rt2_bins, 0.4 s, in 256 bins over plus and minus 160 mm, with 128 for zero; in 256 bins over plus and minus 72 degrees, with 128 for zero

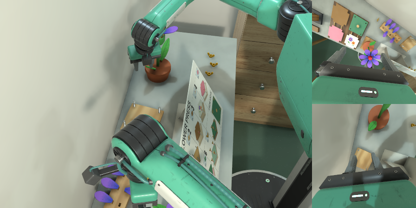R 541 -375 248, 2 -27 -96, -99 -16 2, 45. L 600 242 463, 0 0 -100, 0 -100 0, 110. Base. Camera 614 553 1143, -8 -63 -77, -99 13 0

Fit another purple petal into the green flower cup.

0 167 209 90 127 127 160 150 128 128 128 128 128 128 0 128 128 128
